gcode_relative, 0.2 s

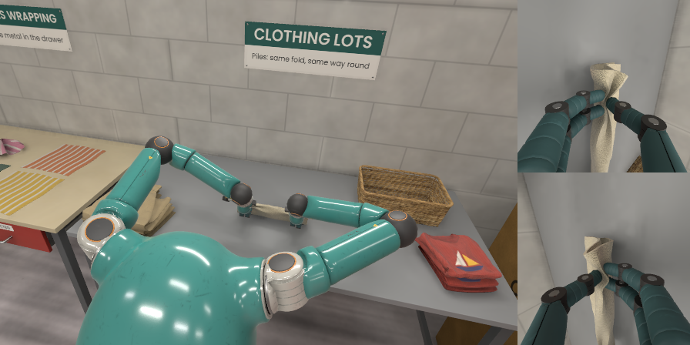R 560 -224 69, 67 1 -75, -75 0 -67, 0, tips 0 -10 145, 12 7 144, -12 5 146. L 564 -21 71, 67 7 -74, 74 0 67, 0, tips 0 11 146, 12 -7 145, -12 -6 145. Base. Camera -377 -259 828, 84 18 -52, 23 -97 4

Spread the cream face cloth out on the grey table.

T1 G91 G1 X-15.5 Y-0.4 Z-12.3
T2 G91 G1 X-15.9 Y-0.2 Z-12.5 A-0.5 B0.0 C-1.0 S0.0
